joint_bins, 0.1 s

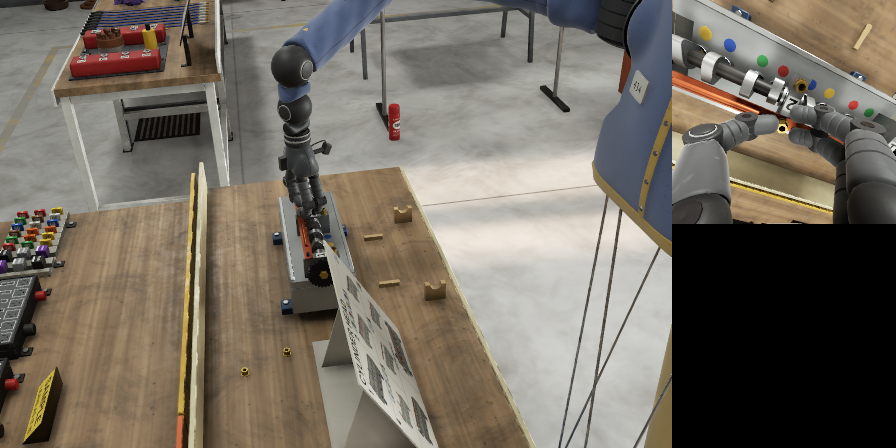R joints 99 56 -117 100 -70 1 24, 737 -445 177, 0 0 -100, -33 94 0, 11, tips 0 -18 159, 15 16 160, -15 17 160. Torso joints 859. Base. Camera 873 1090 1081, -12 -84 -52, -98 17 -5

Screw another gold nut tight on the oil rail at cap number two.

129 128 126 128 129 128 95 20 128 128 128 128 128 128 128 128 128 128 128 128 128
